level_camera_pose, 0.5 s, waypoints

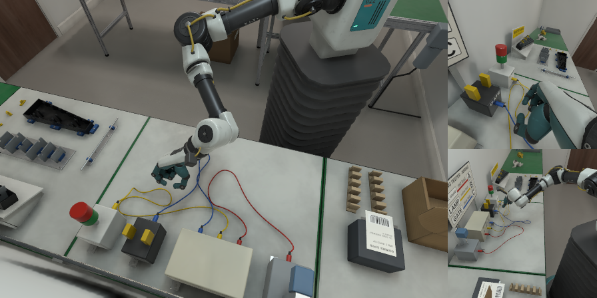R -156 647 299, -13 89 -45, -96 0 28, 9, tips 17 30 106, 18 65 108, 6 43 74, -10 40 66, -21 39 59. Base. Camera 1587, 0 83 56, 100 0 0
R461662325487589455404500528009t500500500i500500500m500500500r500500500l500500500 B500500500

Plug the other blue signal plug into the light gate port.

done
